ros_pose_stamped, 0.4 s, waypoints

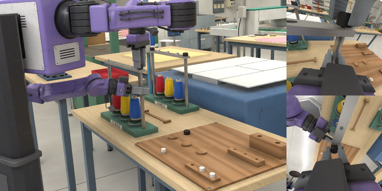R 393 -196 284, 1 0 -100, 100 5 1, 25. L 406 -210 176, 69 -70 -20, -71 -70 0, 20. Base. Camera -784 -1088 534, 77 58 -25, 59 -81 -6
right_pose: {position: {x: 0.3927, y: -0.1961, z: 0.2840}, orientation: {x: 0.689, y: 0.725, z: 0.003, w: 0.001}}
right_gripper: {position: 0.0248}
left_pose: {position: {x: 0.4063, y: -0.2099, z: 0.1757}, orientation: {x: 0.714, y: -0.296, z: 0.584, w: 0.245}}
left_gripper: {position: 0.0196}
base: {forward: 0.0000, left: 0.0000, turn_left: 0.000}

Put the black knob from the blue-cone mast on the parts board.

right_pose: {position: {x: 0.3928, y: -0.1963, z: 0.2849}, orientation: {x: 0.203, y: 0.979, z: 0.003, w: 0.000}}
right_gripper: {position: 0.0000}
left_pose: {position: {x: 0.4064, y: -0.2093, z: 0.1759}, orientation: {x: 0.715, y: -0.296, z: 0.584, w: 0.244}}
left_gripper: {position: 0.0000}
base: {forward: -0.0002, left: 0.0000, turn_left: 0.000}
